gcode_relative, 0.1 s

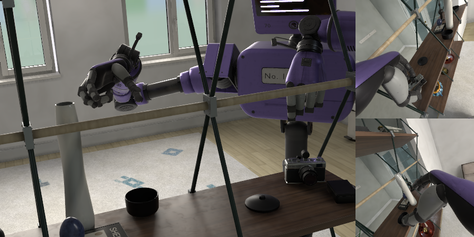R 777 -488 317, 59 67 -44, 78 -61 13, 136, tips 27 0 218, 41 163 220, 11 163 219, -17 70 116, -38 69 104. L 535 84 205, 3 -10 -100, -99 -13 -1, 26, tips 28 -43 202, 29 -115 198, 11 -76 130, -17 -71 116, -38 -69 105. Camera 2159 403 742, -86 -41 -30, -41 91 -6

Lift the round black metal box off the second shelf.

T1 G91 G1 X4.4 Y3.9 Z0.5 A-0.3 B0.8 C-0.4 S136.3
T2 G91 G1 X-0.6 Y-2.8 Z-2.1 A-0.4 B0.0 C0.5 S17.2
T2 M100 (thumb) 0.1 -1.0 1.7
